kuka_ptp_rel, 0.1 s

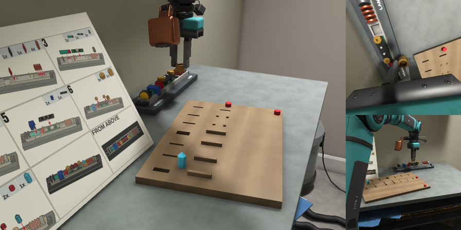R joints 24 21 82 0 77 -129, 793 -327 108, -1 1 -100, -97 -26 0, 25. Camera 218 395 358, 58 -71 -40, -77 -64 1

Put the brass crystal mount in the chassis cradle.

PTP_REL {A1 0.47, A2 2.28, A3 -3.37, A4 0.20, A5 1.01, A6 -1.07}
GRIP(19.2)
